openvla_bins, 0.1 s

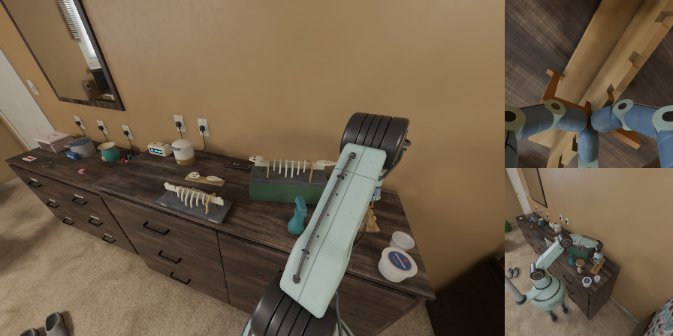R 471 124 801, 5 81 58, 100 0 -9, 6, tips 0 -11 133, 9 6 133, -10 6 133. Base. Head -64 36. Camera 1580, 0 -81 -59

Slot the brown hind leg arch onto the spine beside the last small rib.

128 128 128 128 128 128 0 128 128 128 129 129 128 126 129 128 128 128 128 128 128
